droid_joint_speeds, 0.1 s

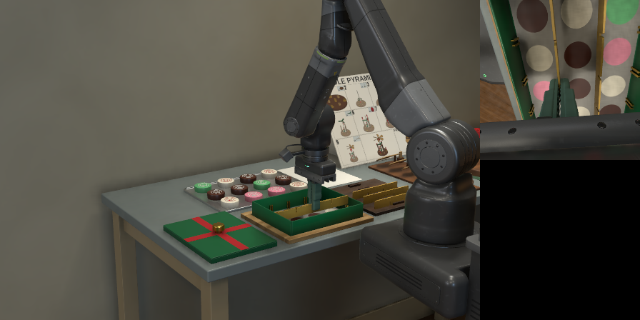R joints -22 44 110 0 26 105, 430 82 50, -1 0 -100, 99 12 -1, 2. Torso joints 536. Base. Camera -1036 982 685, 87 -41 -29, -43 -90 -1

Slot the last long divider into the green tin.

[0.00, 0.08, -0.01, 0.00, -0.07, 0.00, 1.00, 0.000, 0.000, 0.000, 0.00]
